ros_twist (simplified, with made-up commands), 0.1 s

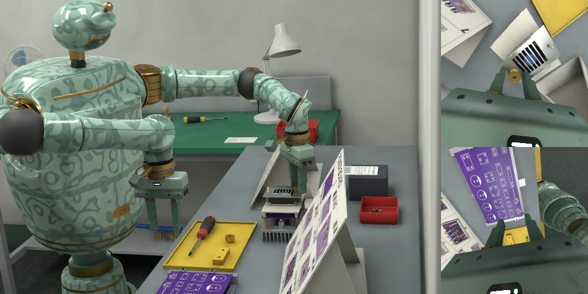R 421 -141 174, -1 -1 -100, -95 -32 1, 42. L 518 293 130, -1 0 -100, -83 56 1, 35. Base. Camera 1336 -1172 754, -56 78 -29, 82 56 -8

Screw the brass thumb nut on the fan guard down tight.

right_twist: {linear: {x: 0.000, y: 0.000, z: 0.000}, angular: {x: 0.00, y: 0.00, z: 0.00}}
right_gripper: {position: 0.042}
left_twist: {linear: {x: 0.000, y: 0.000, z: 0.000}, angular: {x: 0.04, y: 0.00, z: 2.21}}
left_gripper: {position: 0.035}
cmd_vel: {linear: {x: 0.000, y: 0.000}, angular: {z: 0.00}}
